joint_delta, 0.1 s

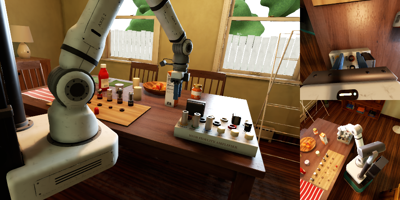R joints 4 22 114 0 44 61, 530 -35 154, 1 0 -100, 91 41 1, 40. Torso joints 437. Base. Camera -117 -536 400, 65 69 -32, 74 -67 6

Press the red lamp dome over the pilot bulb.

R448462561504479550500 B500500500
